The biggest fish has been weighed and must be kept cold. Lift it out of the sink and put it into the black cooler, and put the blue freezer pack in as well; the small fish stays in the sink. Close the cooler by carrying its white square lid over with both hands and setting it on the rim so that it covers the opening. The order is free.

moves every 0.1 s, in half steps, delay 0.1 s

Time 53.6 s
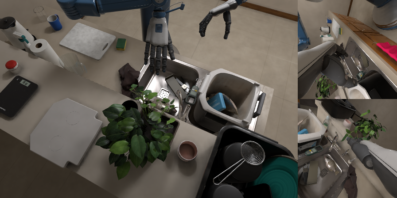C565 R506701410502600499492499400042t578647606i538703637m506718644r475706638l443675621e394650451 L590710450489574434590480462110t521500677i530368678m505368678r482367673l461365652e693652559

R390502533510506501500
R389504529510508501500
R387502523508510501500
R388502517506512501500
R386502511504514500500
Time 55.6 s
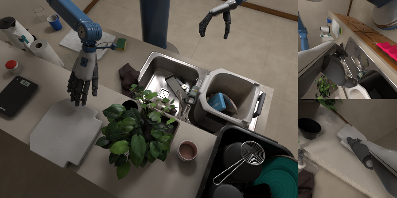C565 R418709365500600501460501408042t578647606i538703637m506718644r475706638l443675621e362645484 L589710450489574434590479462110t521500677i530368678m505368678r482367673l461365652e693652559

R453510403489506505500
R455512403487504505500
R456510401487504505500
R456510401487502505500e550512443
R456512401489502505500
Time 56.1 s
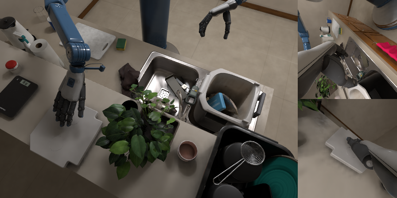C565 R404712338498600497456496410042t578647606i538703637m506718644r475706638l443675621e371649471 L589710450489574434590479462110t521500677i530368678m505368678r482367673l461365652e693652559

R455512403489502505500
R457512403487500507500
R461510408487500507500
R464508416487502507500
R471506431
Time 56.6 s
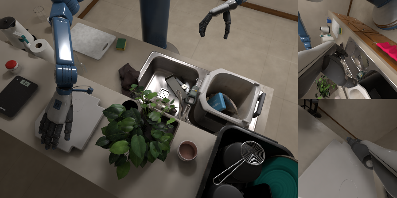C565 R392717312496600493456492410042t578647606i538703637m506718644r475706638l443675621e388652456 L589710450489574434590479462110t521500677i530368678m505368678r482367673l461365652e693652559

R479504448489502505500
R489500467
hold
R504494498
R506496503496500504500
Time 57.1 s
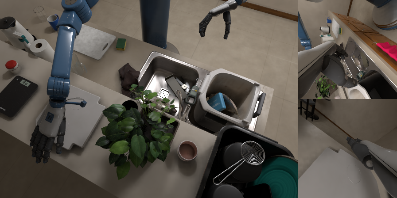C565 R386719300495599489456488411042t578647606i538703637m506718644r475706638l443675621e402654447 L589710450489575434590479462110t521500677i530368678m505368678r482367673l461365652e693652559

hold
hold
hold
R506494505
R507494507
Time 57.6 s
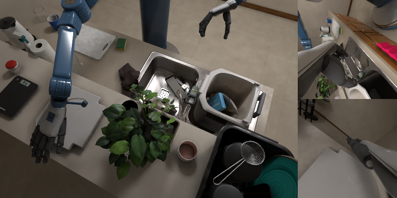C565 R386719299493599487456486411042t578647606i538703637m506718644r475706638l443675621e401654447 L589710450489574434590479462110t521500677i530368678m505368678r482367673l461365652e693652559

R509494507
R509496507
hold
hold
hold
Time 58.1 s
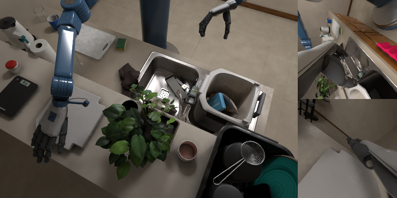C565 R387718299493599487456486411042t578647606i538703637m506718644r475706638l443675621e401654447 L589710450489574434590479462110t521500677i530368678m505368678r482367673l461365652e693652559

R496494524506500497500 L482500502500502500500
R488492543511498493500 L460500502500504500500e488504461
R480490558515498491500 L438500502498504500500e481500444
R480494562517498492500 L424500500498506500500
R484502555517498492500 L418502500498506502500
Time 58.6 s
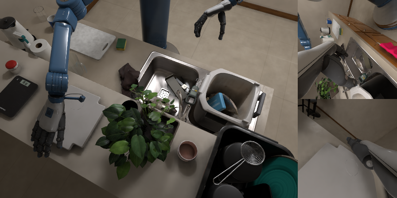C565 R385718308497600495456494410042t578647606i538703637m506718644r475706638l443675621e395653451 L580710449488574434589479460110t521500677i530368678m505368678r482367673l461365652e691652553

R490512543517498492500e507496495 L414502499498506502500
R501520532513498493500 L412504499498508502500
R508518525509500495500 L410502499498508502500
R513510527 L409502501498508502500
R515500530 L409500503498508502500e451510423
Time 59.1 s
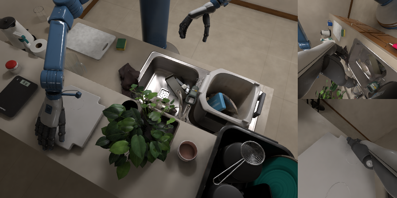C565 R384723317503600505457506410042t578647606i538703637m506718644r475706638l443675620e390653454 L556711448484574434587479455110t521500677i530368678m505368678r482367673l461365652e683655534

R519498536502500500500i500499502 L409502503498508502500e449508425
R522498540 L407502501498508502500
R530498545502500498500i499499501 L409502501498508502500
R535498550502502498500 L410504499498508502500
R539498554 L410504499498508504500
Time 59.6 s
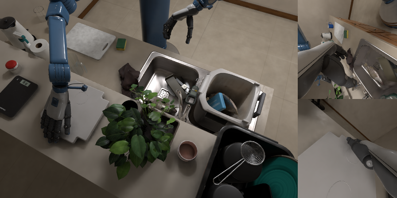C565 R389723326502600504457505410042t578647606i538703637m506718644r475706638l443675621e381653462 L532712447480573434584478450110t521500677i530368678m505368678r482367673l461365652e669657515

R539498554504502498500i500499501 L410502497498508504500
R537498554i500499502 L410502495498506502500e428510437
R539498554504502496500 L410502491498506502500e424506438
R537498556i501500501 L411502487498506502500
R537500556 L411502485498506502500
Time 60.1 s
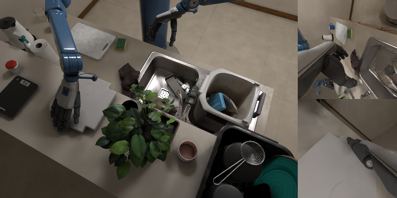C565 R399723339502600504454504411042t578647606i537704638m506718644r475706638l443675621e372652471 L508714444475572435581478446110t521500677i530368678m505368678r482367673l461365652e652660498

R537500556506502499500i501500501r500499501e491494511 L413504481498506502500
R539500554i500498502e493490507 L414504477498506502500
R539500554i500496504e493498509 L416504472
R539502554506500499500i500493507e495502506 L417504470498504502500
R533506550506502497500i500499500 L417504466
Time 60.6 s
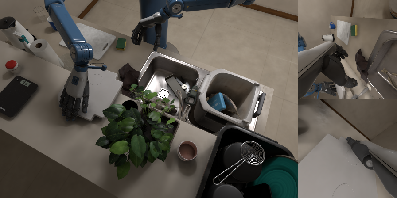C565 R408722353502600503453503412042t578647606i538702640m506718644r475705639l443675621e366649477 L485716437473572436579478442110t521500677i530368678m505368678r482367673l461365652e631662485

R526502539i500501497 L417504466498504502500
R510488517511500495500 L417504464
R499468494515500495500i500502496 L417504462500504502500
R492450477515500493500i501502495 L421504462e411506481
R491438471509500491500i501504494 L425504464498502502500e415506485
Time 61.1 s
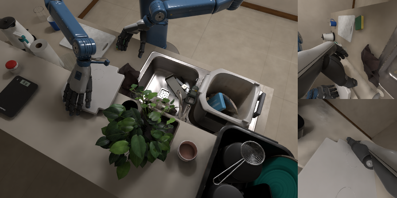C565 R411718357504600507452509413041t578647606i538700642m506718644r475705639l443675621e365648479 L462717427471572437577478440110t521500677i530368678m505368678r482367673l461365652e608664477

R489436469500500484500i500502497 L429502469e419508490
R489444471492502475500 L434502473498502502500e420506492
R489452469489506471500 L450500479
R491458469485506468500 L465500486498502502500
R495464471485506470500 L485500492
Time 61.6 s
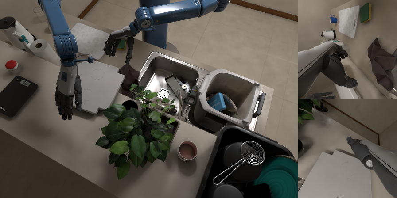C565 R409705348524597506453516413042t578647606i538704637m506718644r475705639l443675621e366646477 L445719419470572437576478439110t521500677i530368678m505368678r482367673l461365652e589664474

R493466473485506472500 L498498498
R496472480488506477500
R495480487492504483500
R498490496
R500494500496502498500
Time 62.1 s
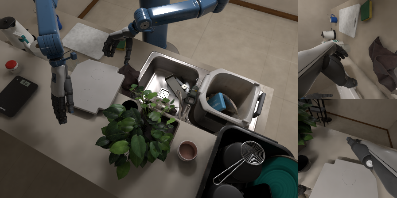C565 R408698341543590496454518413042t578647606i538704637m506718644r475705639l443675621e364646480 L444719418469571437576478439110t521500677i530368678m505368678r482367673l461365652e587664474

hold
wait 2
R502496504
hold
R500498504 L502494504
L502494504
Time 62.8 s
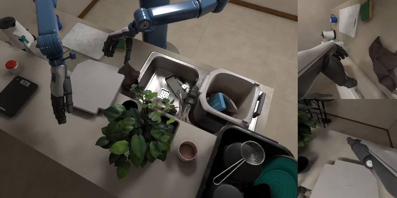C565 R408698341543590495454518413042t578647606i538704637m506718644r475705639l443675621e364646480 L444719418469571437576478439110t521500677i530368678m505368678r482367673l461365652e587664474

hold
hold
Rt505498501i500497503m500499501
Rt526474515i497486515m500490509r501497503l500499501
Rt529434541i495470527m500473521r503484515l503495506
Rt498397560i494458530m500452527r505471523l507490512
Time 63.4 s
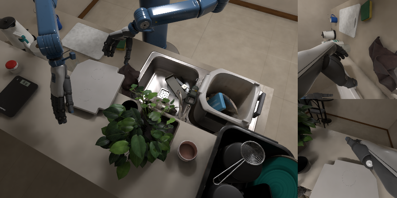C565 R408698341543590495454518413046t589640611i537699643m506714648r475704640l443674621e364646480 L444719418469571437576478439110t521500677i530368678m505368678r482367673l461365652e587664474

Rt438379553i495461523m499457520r505463524l512481518
Rt419406526i497477511m499465510l512480517
Rt447451504i499490504m500480504r502479509l508488509
Rt482479496r501485505l504494504
Rt490492498r501490503
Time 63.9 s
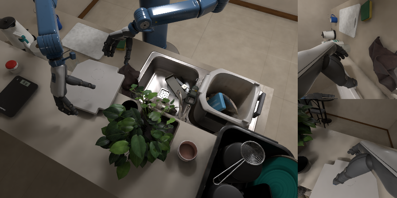C565 R408698341543590495454517413136t532492677i530647677m505652677r481660670l458650644e364646480 L444719418469571437576478439110t521500677i530368678m505368678r482367673l461365652e587664474

R501504506500498500500t491496499 L492500501500498500500
R503516512500492500500 L476502500498492502500
R500530516500486500500 L462504498498488502500
R500538518498482500500 L454506495498488500500
R502538522500484500500 L454506495498488500500
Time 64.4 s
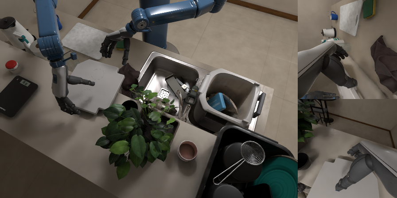C565 R408702343543590498459517411136t522484675i530646678m506649678r482650673l460648645e363647481 L440720417472571435579479443110t521500677i530368678m505368678r482367673l461365652e582664474

R506530525 L461504492498488502500
R508518525500496500500 L471502489498490502500
R510506525 L481500488
R510498521 L489498489498498502500
R508498517 L495496491
